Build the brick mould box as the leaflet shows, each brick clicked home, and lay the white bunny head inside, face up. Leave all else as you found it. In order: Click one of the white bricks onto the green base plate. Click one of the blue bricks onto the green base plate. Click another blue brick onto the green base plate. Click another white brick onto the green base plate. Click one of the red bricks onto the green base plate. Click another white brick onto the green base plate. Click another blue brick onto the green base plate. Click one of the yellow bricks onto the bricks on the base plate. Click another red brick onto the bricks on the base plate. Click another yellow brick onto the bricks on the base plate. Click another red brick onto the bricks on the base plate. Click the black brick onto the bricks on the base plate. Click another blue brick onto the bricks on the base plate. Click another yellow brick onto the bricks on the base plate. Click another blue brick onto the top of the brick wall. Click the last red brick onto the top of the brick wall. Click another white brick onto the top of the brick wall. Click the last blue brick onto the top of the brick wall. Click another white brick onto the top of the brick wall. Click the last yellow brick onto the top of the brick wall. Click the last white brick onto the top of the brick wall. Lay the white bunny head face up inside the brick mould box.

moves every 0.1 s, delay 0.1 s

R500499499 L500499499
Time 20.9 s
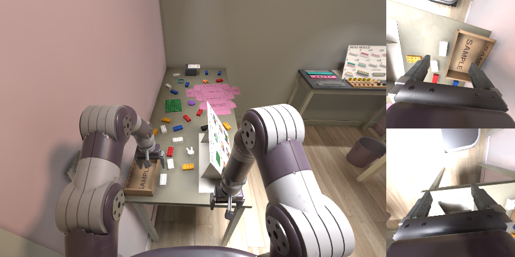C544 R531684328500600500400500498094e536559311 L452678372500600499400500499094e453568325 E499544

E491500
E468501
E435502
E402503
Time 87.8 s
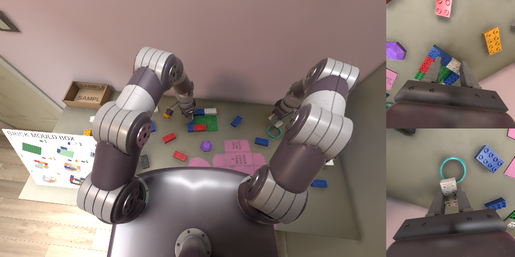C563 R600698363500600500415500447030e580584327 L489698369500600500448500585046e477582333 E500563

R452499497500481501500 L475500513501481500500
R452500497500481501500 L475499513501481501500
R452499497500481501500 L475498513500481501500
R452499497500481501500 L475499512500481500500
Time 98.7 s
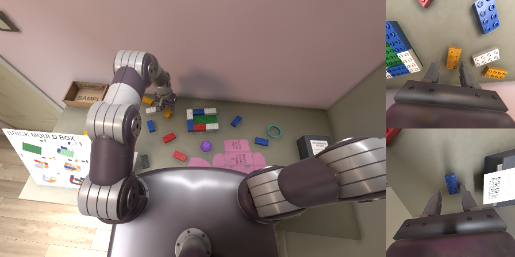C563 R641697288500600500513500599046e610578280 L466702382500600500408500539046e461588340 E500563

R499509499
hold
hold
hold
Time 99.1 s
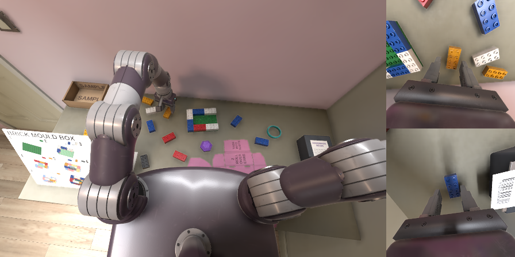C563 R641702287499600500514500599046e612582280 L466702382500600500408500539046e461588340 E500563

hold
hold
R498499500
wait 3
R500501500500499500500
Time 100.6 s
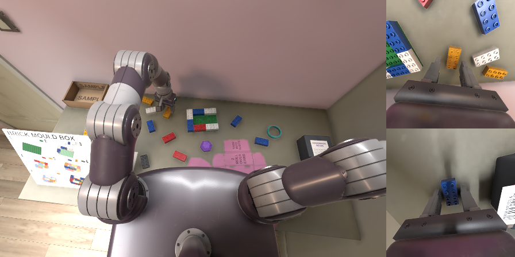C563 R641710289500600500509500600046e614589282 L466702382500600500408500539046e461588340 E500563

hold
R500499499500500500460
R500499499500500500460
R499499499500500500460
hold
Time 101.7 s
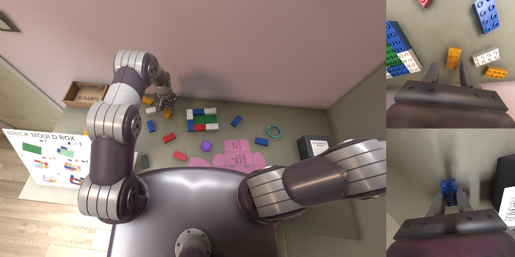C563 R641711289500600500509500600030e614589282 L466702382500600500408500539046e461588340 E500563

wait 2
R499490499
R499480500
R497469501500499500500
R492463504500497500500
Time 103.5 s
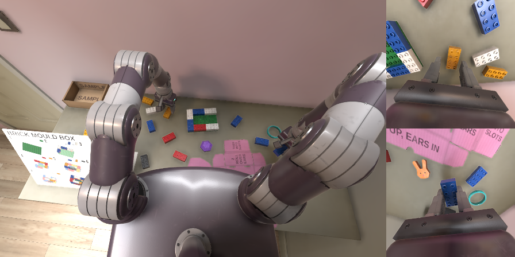C563 R594689323501600500443501582030e583565306 L466702382500600500408500539046e462588340 E500563

R455500531500480501500
R455500531500481501500
R455499532501481501500
R455499531501481501500
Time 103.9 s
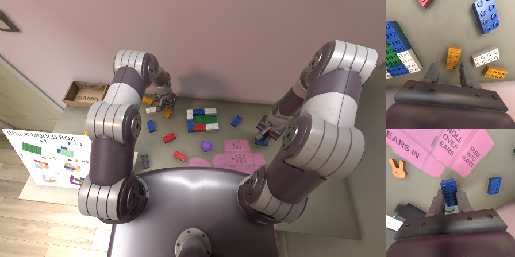C563 R576689337501600500422501562030e569565316 L467702382500600500408500539046e462588340 E500563

R455500531500481501500
R455500531500481501500
R456499532501481501500
R456499532501481501500
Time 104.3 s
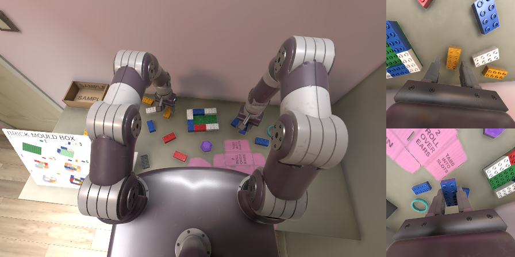C563 R554689353501600500406501534030e552568324 L467702382500600500408500539046e462588340 E500563

R455500531500481501500
R455501531500481501500
R458507529501482501500
R462513526501483501500
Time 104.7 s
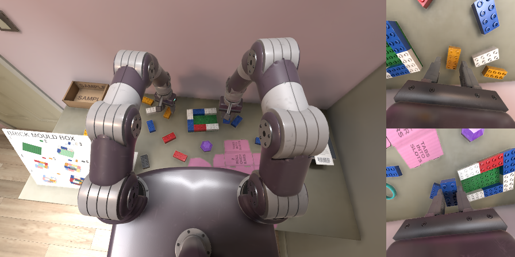C563 R536690366501600500400501507030e540573330 L467702382500600500408500539046e462588340 E500563

R473520519500488501500
R483523512501493501500
R492520505501496501500
R498515500
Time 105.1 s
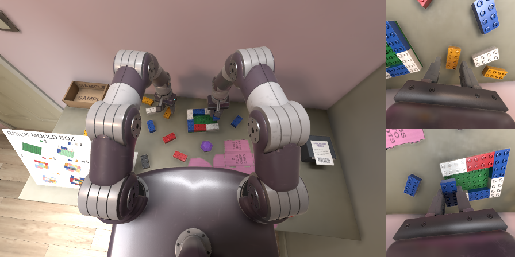C563 R527699372500600500400500494030e535583334 L467702381500600500408500539046e462588339 E500563

R500508499
hold
hold
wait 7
R501502499503500500500
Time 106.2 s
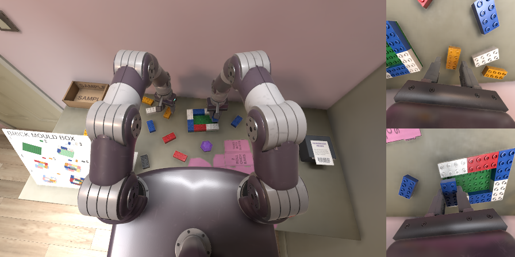C563 R527701372500600500400500494030e535585335 L467702381500600500408500539046e462588340 E500563

R502504499506500500500
R501505498507500500500
R500504498507500500500
R500503499
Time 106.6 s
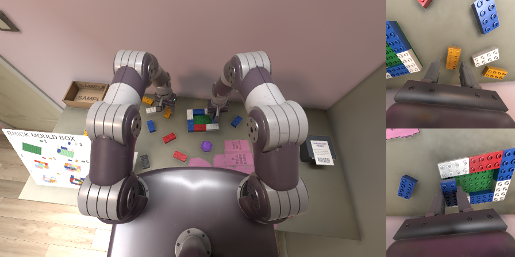C563 R528703372500600508400500494030e534585334 L467702381500600500408500539046e462588340 E500563

R500502499
R500502498
hold
R500500498
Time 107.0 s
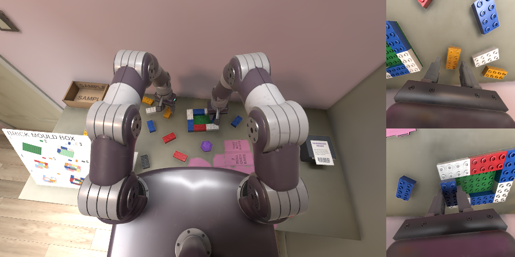C563 R528705372500599510400500494030e534586334 L467702381500600500408500539046e462588340 E500563

R500500498
R500501498
R500502499498500500500
R500504500495500500500
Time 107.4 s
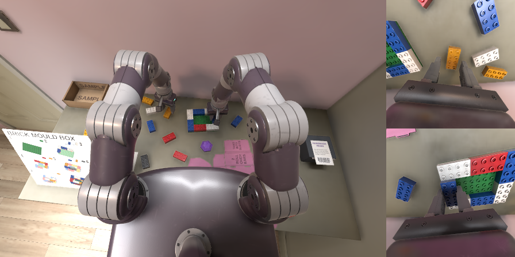C563 R528705372500599510400500494030e534586334 L467702381500600500408500539046e462588340 E500563

R501504500494500500500
R500503500495500500500
R500501499496500500500
hold
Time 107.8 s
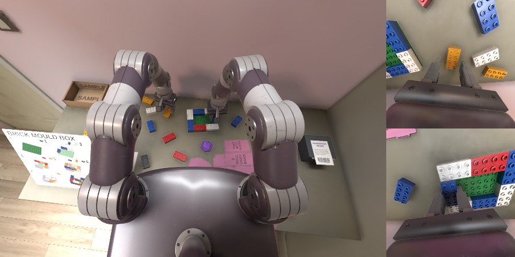C563 R528707372500600502400500494030e534590336 L467702381500600500408500539046e462588340 E500563

R500499499
hold
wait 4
R500500499 L499502500500499500500
R500501500 L498506501500498500500
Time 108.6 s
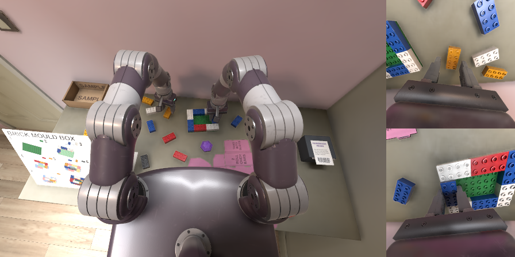C563 R528707372500600500400500494030e535590336 L467702381500600500408500539046e462588340 E500563

R500502500 L497511501500498500500
L497514502500498500500
R500501499 L498515500
R500503499 L499514500
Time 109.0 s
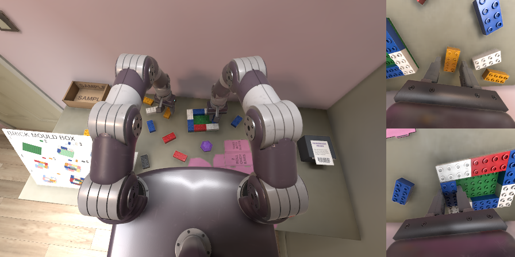C563 R528708372500600501400500494030e535591336 L465708383500600500407500536046e461594341 E500563

R500504499 L500510499
R500508499 L500505499
R501512499
R501516499499500500500 L500501500500500500460
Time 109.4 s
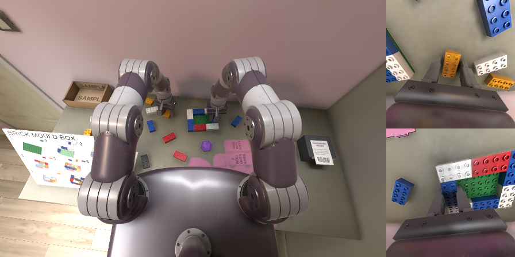C563 R528709373500600500400500494030e535592337 L465712383500600500407500536046e461597343 E500563

R500515499497500499500 L501500501500500500460
R500514499497500500500 L501500501500500500460
R501514499500500500500 L501500502500500500490
R501513498504500500500 L500500502500500500490
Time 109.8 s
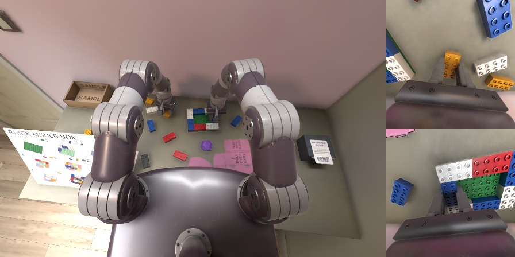C563 R528709374500600500400500494030e534593339 L465712384500600500407500536030e461598344 E500563

R501508498503500500500 L500500501500500500490
R501503499500500500500
R500502499499500500500
hold
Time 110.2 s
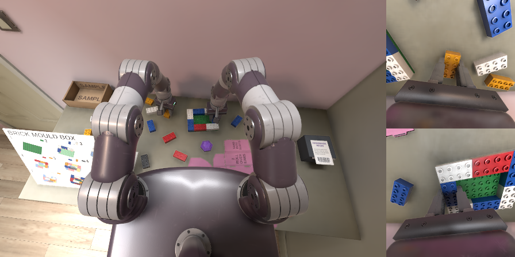C563 R528709373500600501400500494030e534592337 L465712383500600500407500536030e461597343 E500563

hold
R501502498498500500516
hold
hold
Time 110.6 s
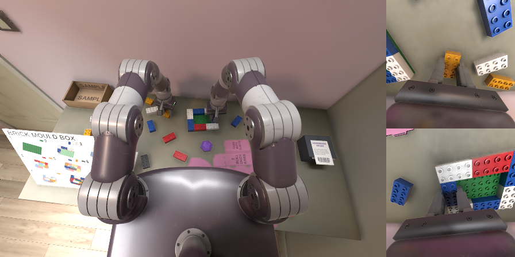C563 R528709373500600501400500494030e534592337 L465712383500600500407500536030e461597342 E500563

R501502498499500500500
hold
R500501498
R500498498 L500498500
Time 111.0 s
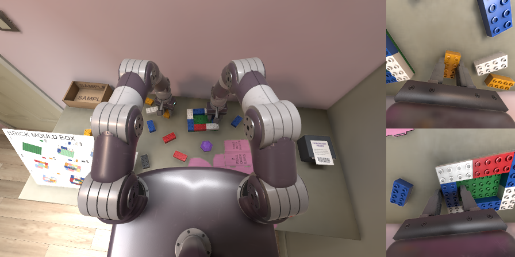C563 R528710372500600501400500494046e534592337 L465712383500600500407500536030e461597342 E500563

R500491498 L500489499
R502482498 L501478498
R509475495 L507468497500498500500
R518474491 L516463494499497500500
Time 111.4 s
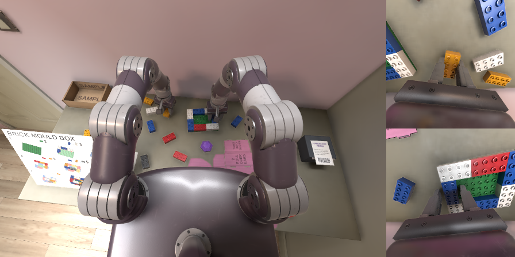C563 R529705371500600500400500494046e536586335 L466706382500600501407500536030e462589340 E500563

R530482485 L530469490499495500500
R540491481 L542480487500492500500
R545497479 L549491485500490500500
R547500478 L553497485499490500500
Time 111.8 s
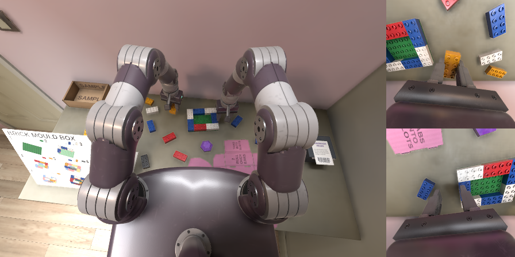C563 R540698366500600501400500494046e543580333 L477695379500600501404500528030e469582336 E500563

R547500478 L554499484499490499500
R546499479 L553500484500490499500
R542500479 L553500483500489499500
R535500482 L552500483500489499500
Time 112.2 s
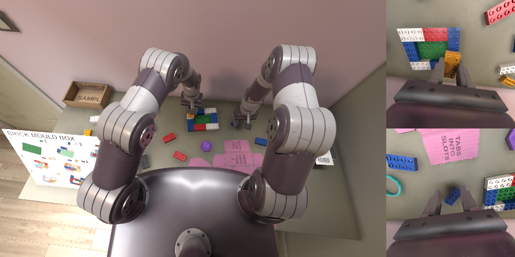C563 R560698357500600500400500494046e557577329 L500694373499600500401499513030e483582332 E500563

R523499488 L550501485500490499500
R512499494 L546504486500491499500
L534505490500494499500
R500500499 L520506494500496499500
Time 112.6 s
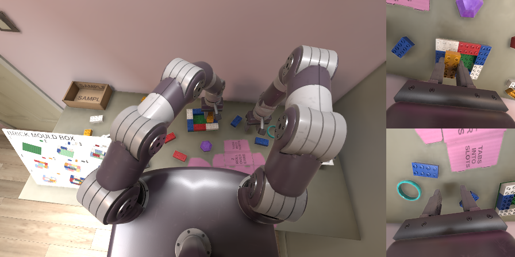C563 R571698352500600500400500494046e564576327 L522695366499600500400499497030e495586327 E500563

L509506497
R499499499 L502504498
hold
L499500499
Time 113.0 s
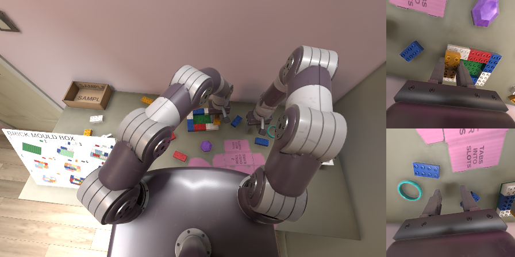C563 R572698352500600500400500494046e564576327 L528697365500600500400500494030e498590325 E500563

hold
hold
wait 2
L498499499
R498499499
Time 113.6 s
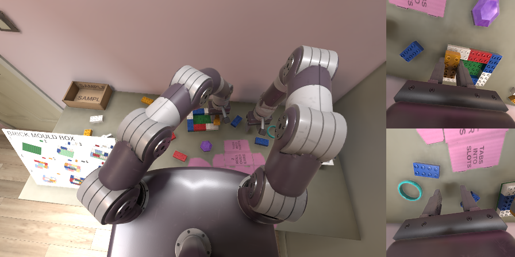C563 R572698352500600500400500494046e564576327 L527698365500600500400500494030e498590326 E500563

hold
hold
hold
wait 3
L498503498
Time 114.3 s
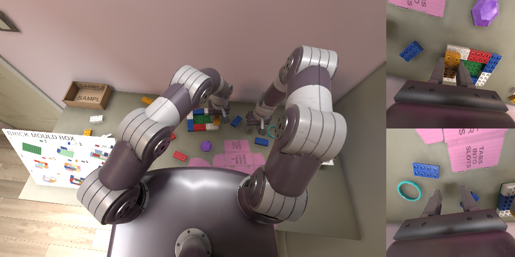C563 R571698352500600500400500494046e564576327 L527698365500600500400500494030e498590326 E500563

L498508497
L499511497
L499512498
L499510500
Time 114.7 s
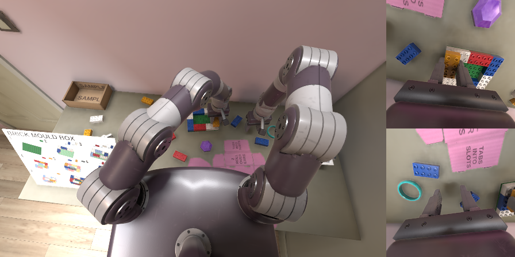C563 R571698352500600500400500494046e564576327 L527702364500600500400500494030e499593326 E500563

L499506500
L499503499
L499501499
L499504499
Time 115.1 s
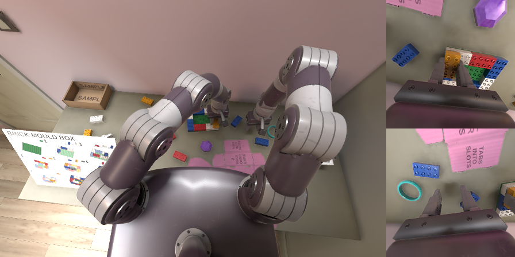C563 R571698352500600500400500494046e564576327 L527704364500600500400500494030e499595326 E500563

L499507499
L499512499
L499515499
L499513499502500500500
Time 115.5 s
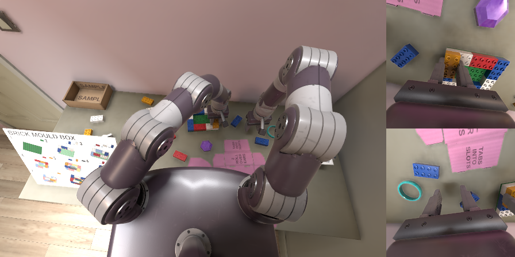C563 R572698353500600500400500494046e565576328 L528706365500600500400500494030e500597328 E500563

L498513498503500500500
L498513498499500500500
L499512499496500499500
L499507499497500499500
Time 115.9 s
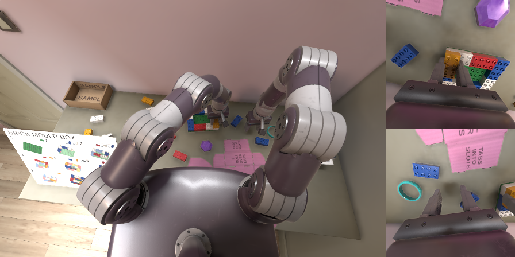C563 R572698353500600500400500494046e565576329 L528706366500600500400500494030e499597328 E500563

L499502498499500500500
L499501498500500500500
hold
hold
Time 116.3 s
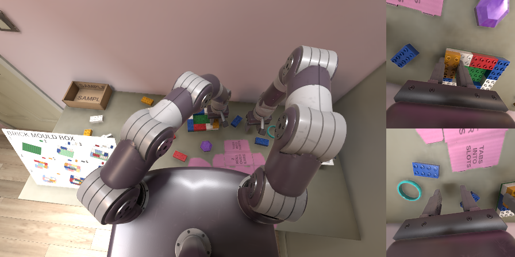C563 R571699352500600500400500494046e564576327 L527705364500600500400500494030e499596326 E500563

L498501498500500500516
hold
hold
hold
